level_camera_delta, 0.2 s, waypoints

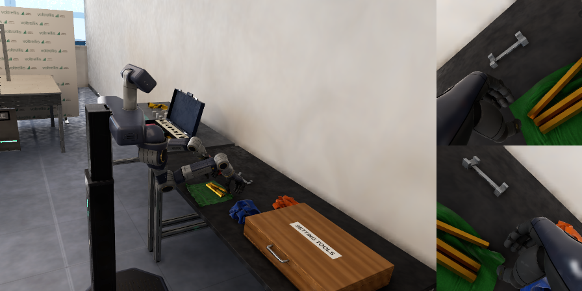R 150 904 1716, -2 100 3, 79 0 61, 33, tips 15 23 124, 21 71 125, 4 71 125, -13 71 122, -28 74 109. L 31 905 1882, 2 100 -3, -87 0 -50, 30, tips 15 -24 124, 21 -69 125, 4 -69 125, -13 -69 121, -27 -71 110. Base. Camera 1799, 3 35 94, 100 -8 0

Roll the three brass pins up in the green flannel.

R500514500502500502501t500500500i500501500m500500500r500500500l500500500 L500513500499497499501t500500500i500499500m500500500r500500500l500500500 B500500500
